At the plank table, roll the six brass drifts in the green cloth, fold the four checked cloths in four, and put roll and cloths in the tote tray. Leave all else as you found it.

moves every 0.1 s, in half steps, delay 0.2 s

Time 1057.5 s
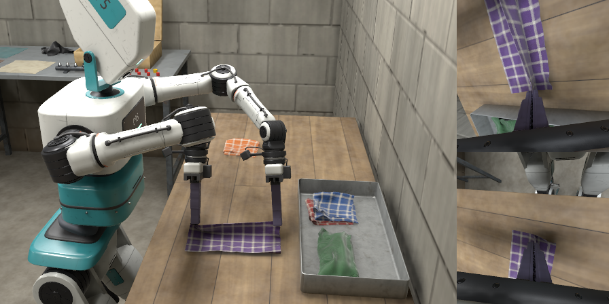C525 R478711586499593463510537592002e483618542 L537711583506592462513537592002e497629672

R502518514504500500500 L502520514502500500500
R501516512 L502518514504500500500
R501514510502500500500 L501514512
R501508506
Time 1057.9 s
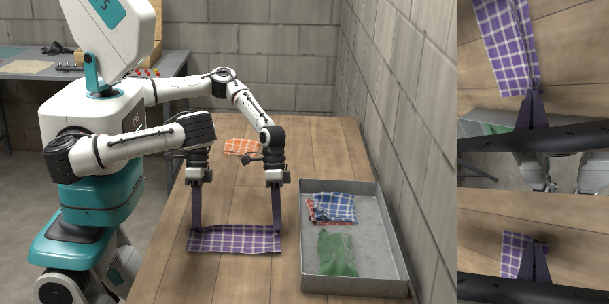C525 R478716589500594465510535593002e483622545 L537716587506593464512535593002e496632674

hold
hold
R500500500
hold
R500500504504500500516 L498500502502500500516
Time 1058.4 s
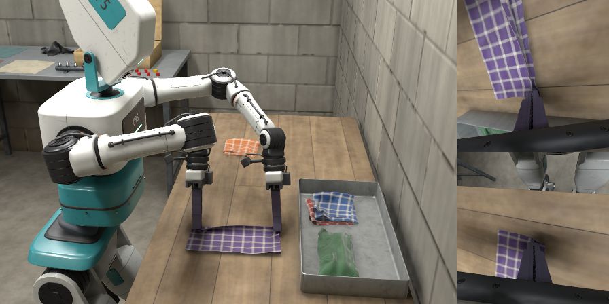C525 R478718591500594466510534593002e483623546 L538718589507593465513534593002e496632674

R499500508508500499500 L499500508508498499500
R502500514512500499500 L502500514514498498500
R502500518516500498500 L502500518518498498500
R500500520518500498500 L502500520518498500500
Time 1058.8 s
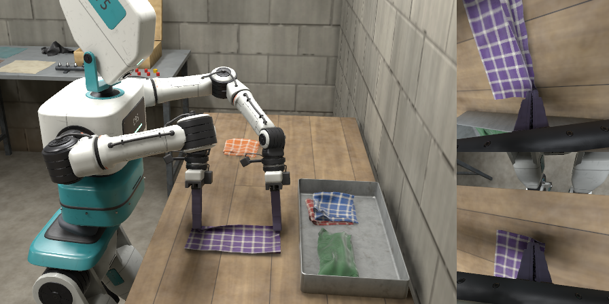C525 R478718592500595469510530595002e483623544 L538718590507595469512530595008e497631673

R503498522516498498500 L503498522514498498500
R502496516510498499500 L502498518510498499500
R501498508504500500500 L501498510
hold
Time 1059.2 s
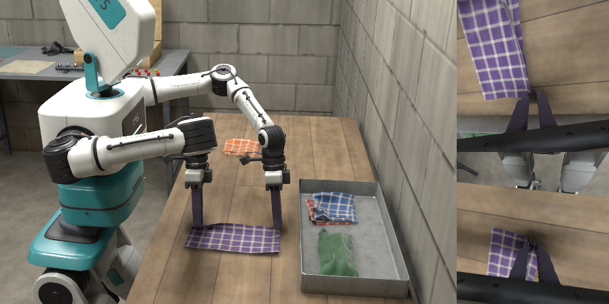C525 R479718596502598481509519598018e484623540 L538718594509598480511519598018e497628670

hold
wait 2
R500478502504500500500 L501480506502500500500e498482500
R500458502506498499500 L500458514504502500500
R503456490508490499500 L500454520504510498500
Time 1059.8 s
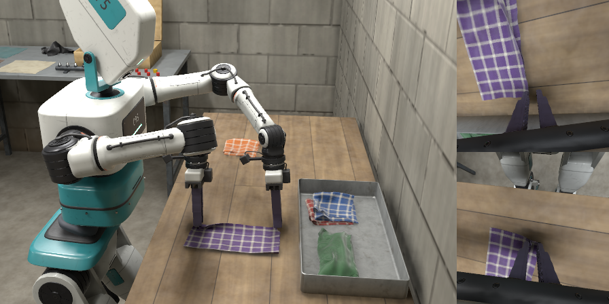C525 R479718597502598482510518598018e484623540 L538718595509598481511518598018e497628669

R505466475508480501500 L501464522502520498500
R506474469506472501500 L500476518502528498500
R505482471506470499500 L500482514504528496500
R502490484504480500500 L501490508502518496500
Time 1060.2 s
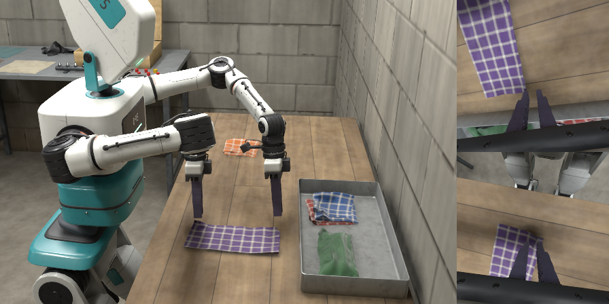C525 R479710595503599487504513599018e483618531 L538710598509598483516515597018e496623673

hold
R500500500
hold
R502500496500498500524 L498500502502502500524
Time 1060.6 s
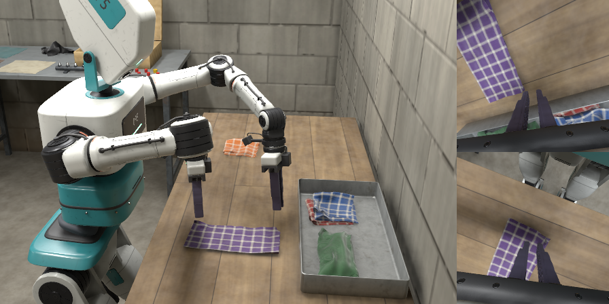C525 R480706591505600492487509599018e482617524 L538706601509598483532514594018e495622675

R504494483502486500500 L499494508502514500500
R506486469506474499500 L502486514502526498500
R506484463508468499500e483488438 L502484516502530496500e494492515
R508484461508466499500 L500484514503532494500e493490513
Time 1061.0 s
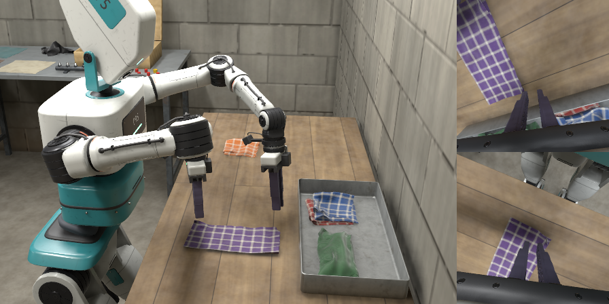C525 R480706589505600492483508598018e482617522 L538706602508598483537513592032e495622675

R510486463506466499500 L500486514503532494500e495496513
R514486464506466499500 L499488512502532496500e495498513
R518488466506466499500 L499492508502534496500
R524492467506466499500 L498492504502534496500
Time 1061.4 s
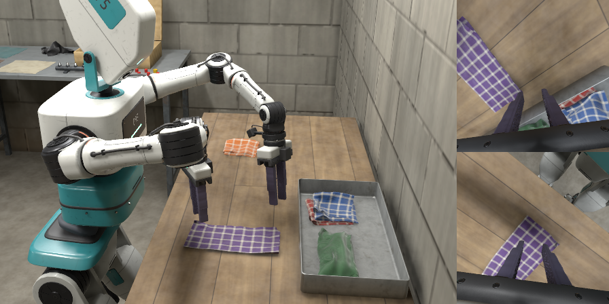C525 R482702581507600500458503591042e477616508 L538702605508598483558509581042e494621679

R533494468504466500500 L498494502500532498500
R541496469502466500500 L500496502500532498500
R547500472502466500500 L500498498500534496500
R552502476502464498500 L499500494498534496500
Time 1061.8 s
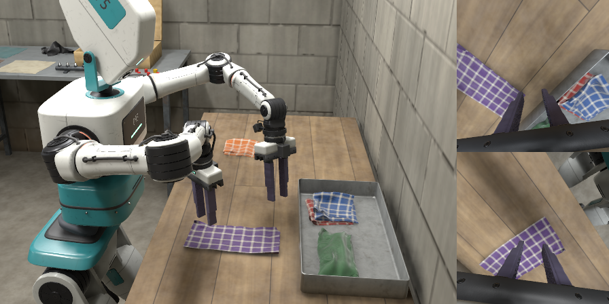C525 R488700573507600507436499577042e472618496 L538701606506598481577507563042e493622680

R554502476502464498500 L499500492498534498500
R556502475502466498500 L497502490498534498500e503506494
R556502477502466498500 L496504486498534498500e505500487
R554504480502464498500 L498504486500534496500e505508489
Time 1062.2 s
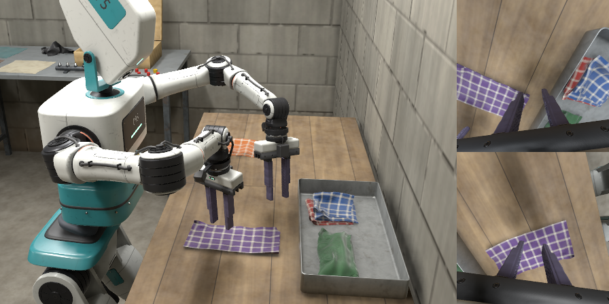C525 R499700567505599510418498557042e470622491 L538700605503598479591506541042e493624681

R554506484502466498500 L498506484500534496500e507514487
R557512489502468500500 L498510480498532498500e510512479
R568518500502472500500 L494518466498528498500
R575524507500476500500 L492526453500524500500
